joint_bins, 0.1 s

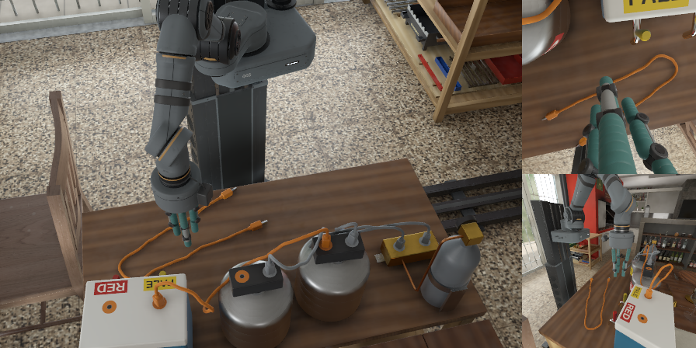R joints 45 -12 37 103 -10 45 -65, 499 -309 225, 3 1 -100, 33 -94 0, 31. Torso joints 871. Base. Camera 1185 -429 1265, -58 25 -77, 39 92 1

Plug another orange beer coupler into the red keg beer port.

134 129 135 131 138 132 113 61 128 128 128 128
